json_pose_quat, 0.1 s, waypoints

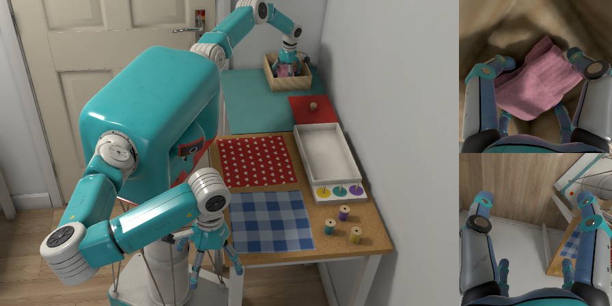R 363 -385 330, 0 0 -100, 0 100 0, 126, tips 0 -73 123, 72 0 123, 0 72 123, -72 0 123. L 140 822 25, -1 1 -100, 54 -84 -1, 105, tips 0 59 124, 43 0 124, 0 -59 124, -43 0 124. Base. Camera 673 -1021 1282, -29 68 -67, 91 41 3
{"right": {"position": [0.363, -0.385, 0.330], "rotation": [0.001, 0.000, -1.000, 0.000], "gripper": 0.126, "thumb": [0.000, -0.073, 0.123], "index": [0.072, 0.000, 0.123], "middle": [0.000, 0.072, 0.123], "ring": [-0.072, 0.000, 0.123]}, "left": {"position": [0.140, 0.822, 0.025], "rotation": [0.006, -0.960, -0.280, 0.002], "gripper": 0.105, "thumb": [0.000, 0.059, 0.124], "index": [0.043, 0.000, 0.124], "middle": [0.000, -0.059, 0.124], "ring": [-0.043, 0.000, 0.124]}, "base": [0.000, 0.000, 0.000]}

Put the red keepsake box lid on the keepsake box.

{"left": {"position": [0.140, 0.822, 0.028], "gripper": 0.106, "thumb": [0.000, 0.060, 0.123], "index": [0.050, 0.000, 0.123], "ring": [-0.049, 0.000, 0.124]}}
